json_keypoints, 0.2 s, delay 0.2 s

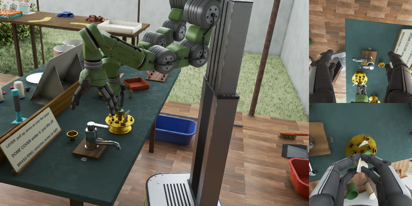R 420 138 152, -10 -27 -96, -35 -89 29, 0, tips 19 -6 145, 18 7 146, -18 6 146, -18 -7 146. L 500 438 292, 0 0 -100, 96 -28 0, 126, tips 18 74 147, 18 -74 147, -18 -74 147, -18 74 147. Base. Camera 422 1431 796, -12 -89 -43, -99 11 6
{"right": {"points": [432.9, 170.7, 266.7, 424.0, 147.1, 149.0, 417.0, 129.3, 154.8], "thumb": [18.7, -5.8, 145.4], "index": [18.4, 6.8, 145.6], "middle": [-18.4, 6.1, 146.0], "ring": [-18.4, -6.5, 145.8]}, "left": {"points": [500.1, 438.3, 412.4, 570.1, 417.7, 292.4, 429.8, 458.3, 292.5], "thumb": [18.4, 74.0, 146.6], "index": [18.4, -74.1, 146.5], "middle": [-18.4, -74.1, 146.5], "ring": [-18.4, 74.1, 146.5]}, "base": [0.0, 0.0, 0.000]}

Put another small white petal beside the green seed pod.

{"right": {"points": [430.7, 172.0, 241.0, 422.2, 149.1, 123.1, 415.5, 131.2, 128.7], "thumb": [18.4, 11.7, 134.8], "index": [18.4, -19.8, 128.9], "middle": [-18.4, -21.5, 129.2], "ring": [-18.4, 20.0, 129.1]}, "left": {"points": [500.0, 437.1, 412.9, 570.0, 416.6, 292.8, 429.7, 457.2, 292.9]}}
